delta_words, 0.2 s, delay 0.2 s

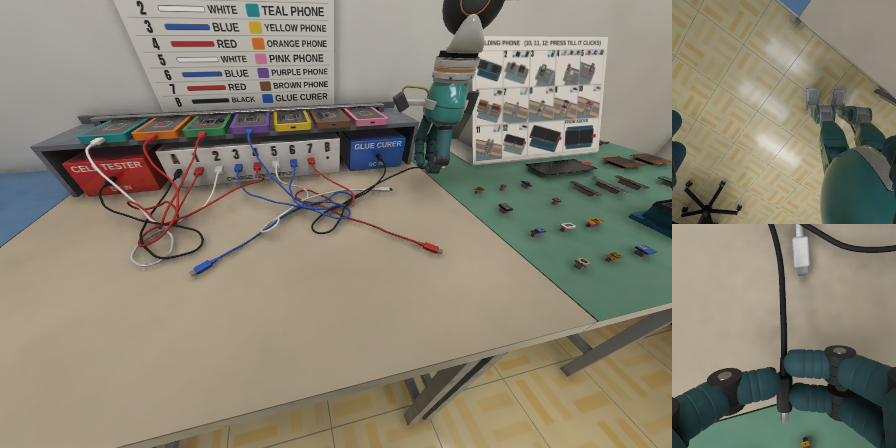R 177 192 407, 0 100 1, 6 -1 100, 3, tips 0 -11 128, 12 8 130, -12 10 130. L -401 -236 -157, 0 100 0, 70 0 72, 126, tips 0 75 145, 12 -74 147, -12 -74 147. Base. Head -46 39. Camera 255, 0 63 78, 100 0 0

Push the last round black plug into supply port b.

R left 37 up 19 away 5 tipnear 1 ccw 34 close 3t500514490i500489493m500486492 L right 0 B500500500 E501500
